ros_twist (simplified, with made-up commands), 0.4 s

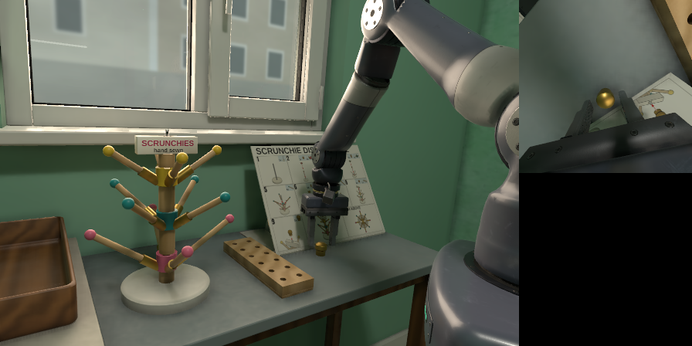R 435 -331 38, 0 0 -100, 77 64 0, 47. Camera 178 499 357, 47 -87 -17, -87 -48 5

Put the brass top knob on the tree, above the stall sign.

twist: {linear: {x: 0.001, y: 0.001, z: -0.025}, angular: {x: 0.00, y: 0.00, z: 0.00}}
gripper: {position: 0.047}
